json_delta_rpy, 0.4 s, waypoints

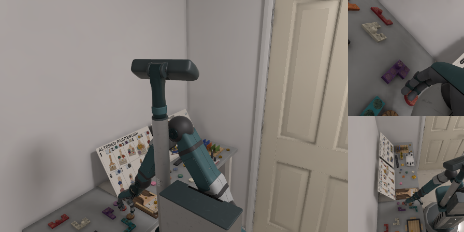R 2 495 41, 0 0 -100, -9 100 0, 52, tips 15 13 124, 21 80 125, 4 81 125. Base. Camera -582 -326 870, 72 61 -33, 64 -77 -3

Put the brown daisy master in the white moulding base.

{"arm": {"position": {"x": 12.3, "y": -10.7, "z": 5.3}, "rotation": {"roll": 0.1, "pitch": 0.0, "yaw": -1.1}, "thumb": {"thumb_x": 0.1, "thumb_y": -0.2, "thumb_z": 0.0}, "index": {"index_x": 0.2, "index_y": -0.7, "index_z": 0.5}}, "base": {"forward": -0.3, "left": 0.0, "turn_left": 0.0}}
